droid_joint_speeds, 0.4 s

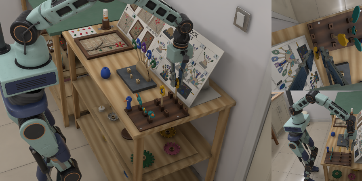R joints 33 54 18 74 -18 54 -101, 590 -235 125, 0 0 -100, -100 1 0, 24. Torso joints 430. Base. Camera -171 -1305 1066, 37 70 -61, 89 -45 2

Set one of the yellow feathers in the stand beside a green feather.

[0.00, 0.01, 0.00, -0.01, 0.00, 0.00, 0.00, 1.00, 0.000, 0.000, 0.000, 0.000]
